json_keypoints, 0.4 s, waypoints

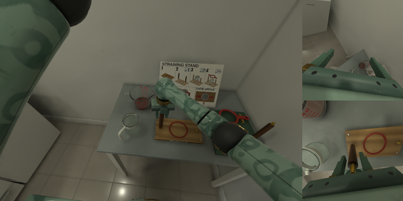R 516 -11 142, 0 0 -100, 15 -99 0, 40. L 309 456 572, 68 28 -67, 64 -67 37, 110. Base. Head 6 47. Camera 123 8 683, 68 7 -73, 10 -100 0
{"right": {"points": [516.5, -11.2, 261.9, 511.9, 18.4, 141.9, 520.8, -41.2, 142.0]}, "left": {"points": [227.3, 422.6, 653.3, 351.0, 412.0, 596.6, 268.0, 499.4, 548.0]}, "base": [0.0, 0.0, 0.000], "head": [0.100, 0.820]}

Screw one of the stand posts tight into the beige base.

{"right": {"points": [515.0, -11.4, 263.1, 510.4, -2.9, 143.1, 521.3, -20.0, 143.2]}, "left": {"points": [227.3, 422.5, 653.3, 351.0, 411.9, 596.6, 267.9, 499.3, 548.0]}, "base": [0.0, -0.1, 0.000]}
